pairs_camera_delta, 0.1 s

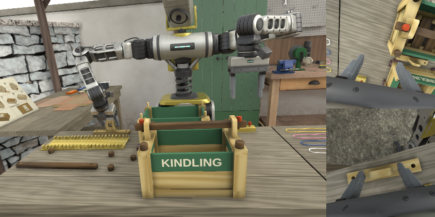R -272 79 1082, 13 69 71, 99 -1 -17, 73. L 269 -47 681, 7 95 29, -100 4 9, 73. Base. Camera 433, -7 -95 -30

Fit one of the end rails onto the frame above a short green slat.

R: position x=+0 y=+0 z=+0 grip=-40 | base forward=+0 left=+0 turn_left=+0.0
